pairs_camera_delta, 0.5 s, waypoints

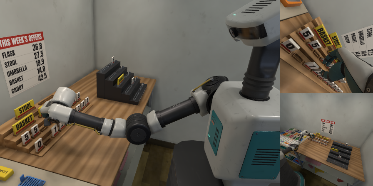R -402 125 845, -3 61 79, -96 -24 15, 19, tips 15 30 125, 24 64 125, 7 64 126, -10 40 66, -22 39 60. Base. Camera 619, 9 -89 -44

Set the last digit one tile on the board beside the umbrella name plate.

position x=-7 y=+19 z=-4 rotation rx=+0.6 ry=+0.0 rz=+0.4 grip=+1 thumb thumb_x=+0 thumb_y=+0 thumb_z=+0 index index_x=+0 index_y=+0 index_z=+0 middle middle_x=+0 middle_y=+0 middle_z=+0 ring ring_x=+0 ring_y=+0 ring_z=-1 little little_x=+0 little_y=+0 little_z=+0
